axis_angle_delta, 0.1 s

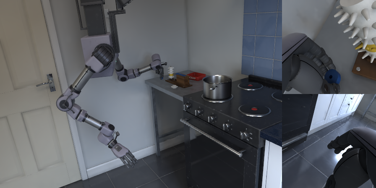R 117 -286 597, 31 9 -95, 66 -74 15, 96, tips 15 -12 123, 26 105 124, 5 106 125, -16 106 122, -40 102 103. L 432 533 887, 0 0 -100, -27 -96 0, 22, tips 14 -25 125, 22 -63 126, 5 -61 126, -12 -43 55, -28 -40 51. Camera 246 -1554 1476, -1 94 -33, 99 -3 -10

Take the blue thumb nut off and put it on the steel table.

right position: 0.0 0.0 -0.1; rotation: 0.01 0.14 -0.99 0.1
left position: 0.0 0.0 -0.4; rotation: -0.10 0.14 -0.99 0.2; gripper: 0.6; thumb: 0.2 -1.0 -0.2; index: -0.1 0.8 -0.2; middle: 0.0 0.3 -0.1; ring: 0.0 0.0 0.0; little: 0.0 0.0 0.0
